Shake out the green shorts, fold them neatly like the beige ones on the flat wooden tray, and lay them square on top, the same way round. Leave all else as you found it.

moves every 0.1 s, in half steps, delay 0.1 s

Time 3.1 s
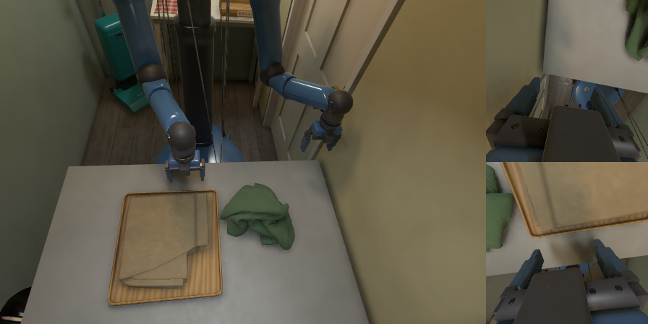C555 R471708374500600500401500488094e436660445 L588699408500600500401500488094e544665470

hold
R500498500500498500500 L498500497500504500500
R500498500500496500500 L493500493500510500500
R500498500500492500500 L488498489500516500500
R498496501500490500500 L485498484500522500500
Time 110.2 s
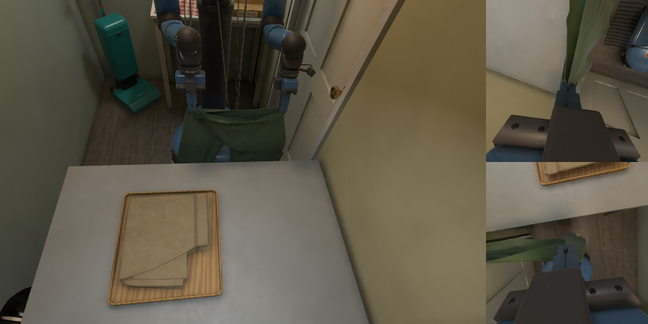C555 R471682428504596473401500488005e442651516 L554683437503596473488527595003e544651529

R497574485519500504500 L502574484520500501500
R499572479518500502500 L501570480520500501500
R498570475518500502500 L502568477518500502500
R499566472518502502500 L504566473517500501500
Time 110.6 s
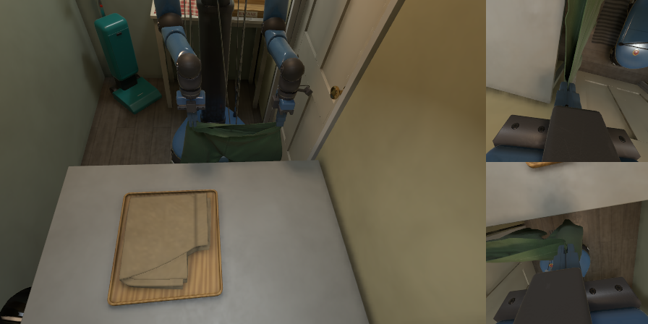C555 R471699424502599489401500487005e445648506 L554700432501599489488511599003e545648518

R499560472517502504500 L503562472517500501500
R499548477514500503500 L503548475514500500500
R498536482511500502500 L502536482510500501500
R497518492 L502518492
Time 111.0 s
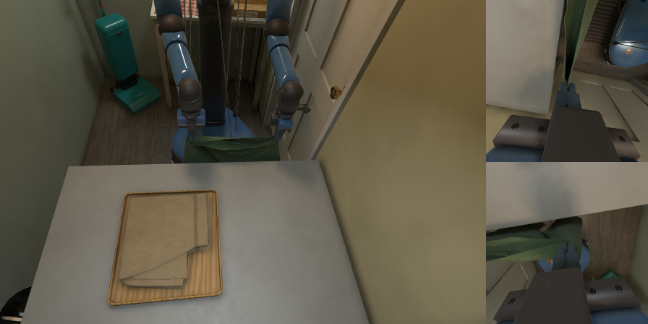C555 R471710419500600498401500488005e447644497 L555711427500600498488502599003e546644509

R497504499
hold
hold
hold
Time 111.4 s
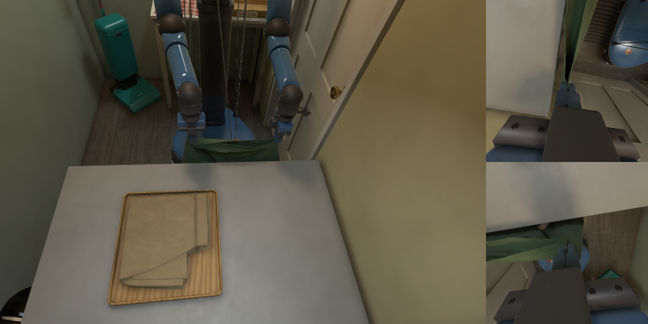C555 R471711418500600499401500488005e447643494 L555712426500600499488501599003e546643506

hold
hold
hold
L502500503
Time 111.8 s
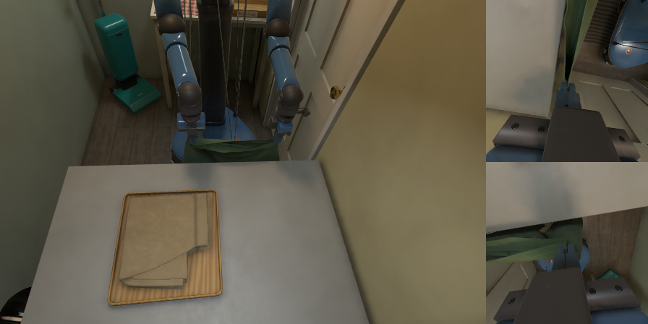C555 R471711418500600499401500488005e447643494 L555712426500600499488501599003e546643506

hold
hold
hold
hold
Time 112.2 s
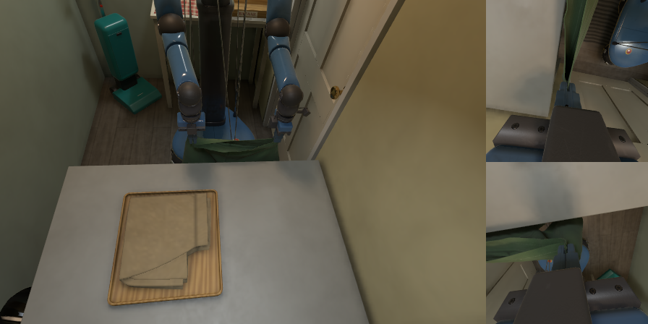C555 R471711418500600499401500488005e447643494 L555712426500600499488501599003e546643506

hold
hold
B503500500
B507500500
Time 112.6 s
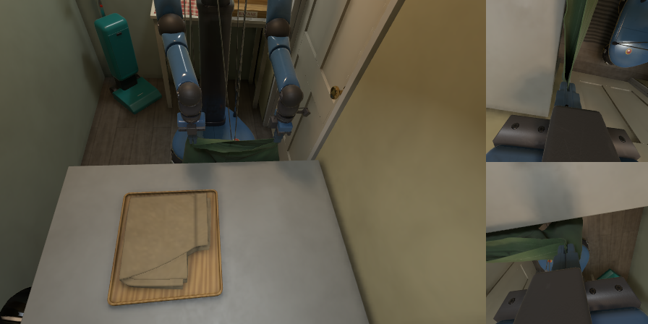C555 R471711418500600499401500488005e448643494 L555712426500600499488501599003e546643506

B510500500
B513500500
B516500500
B519500500
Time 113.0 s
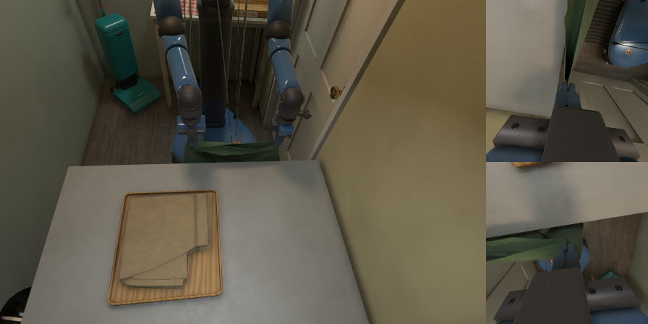C555 R472711413500600499401500488005e448643490 L555712422500600499488501599003e547643502

B521500500
B523500500
B526500500
B528500500
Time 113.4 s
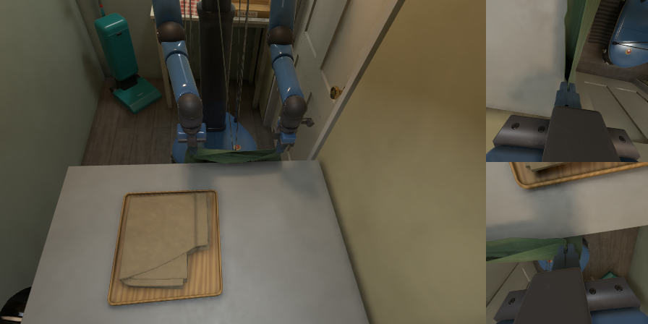C555 R473711403500600499401500488005e449643481 L556712412500600499488501599003e548643493

B530500500
B531500500
B533500501
R498500501 B534500501
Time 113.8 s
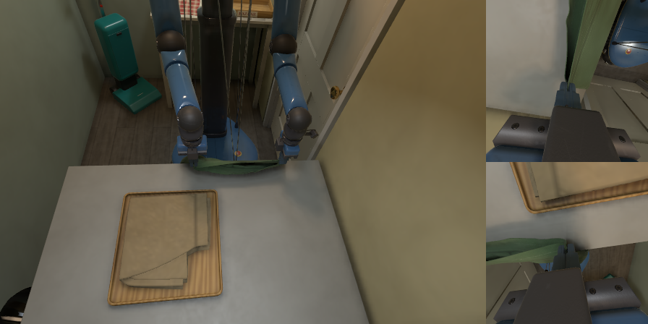C555 R475711390500600499401500488005e451643468 L558712399500600499488501599003e550643480

B534500500
B534500500
B535500500
B535500500
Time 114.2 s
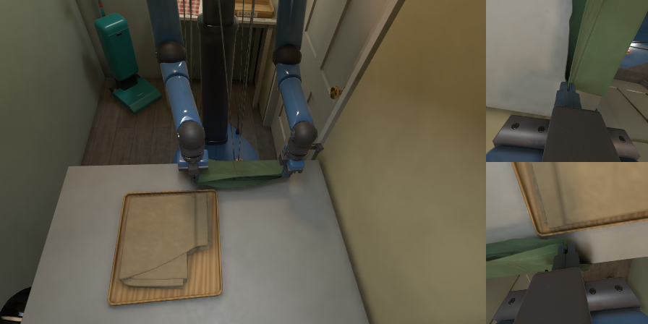C555 R477711373500600499401500488005e453643449 L561712382500600499488501599003e552643461

B534500500
B533500500
B532500500
B531500500
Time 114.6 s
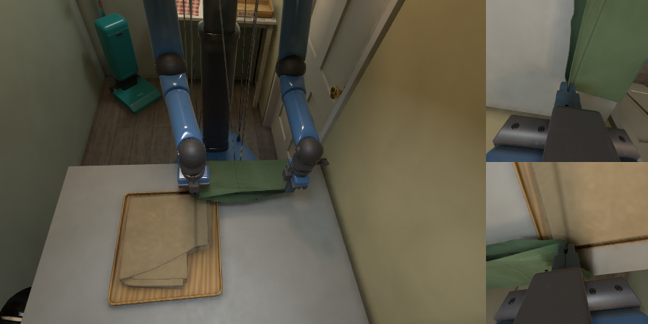C555 R479711360500600499401500488005e455643438 L562712369500600499488501599003e554643450

B529500500
B527500500
B525500500
B523500500
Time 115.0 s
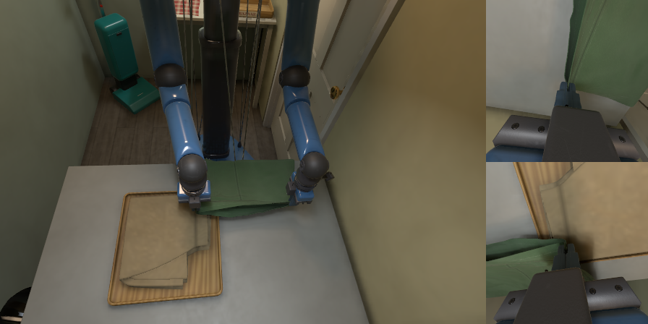C555 R481711347500600499401500488005e457643425 L564712356500600499488501599003e555643437

B520500500
B517500500
B514500500
B511500500
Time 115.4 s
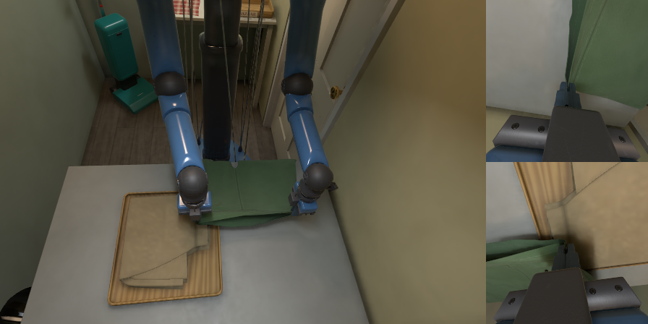C555 R482711338500600500401500488005e458643414 L565712347500600499488501599003e557643426

B508500500
B505500500
hold
hold
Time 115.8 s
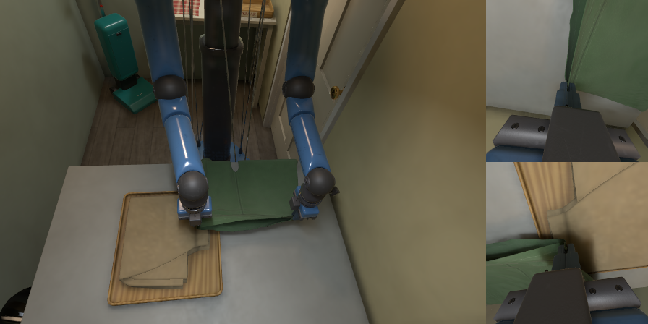C555 R482711336500600499401500488005e458643412 L565712344500600499488501599003e557643424

R499498503500500500500 L499498503500500500500
hold
hold
hold
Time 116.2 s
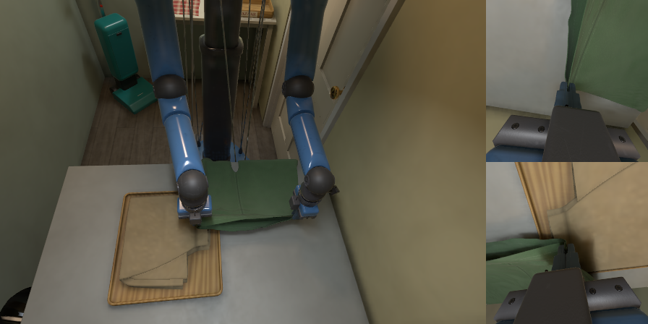C555 R482711336500600499401500487005e458643412 L565712345499600499488501599003e557643424

hold
hold
hold
hold
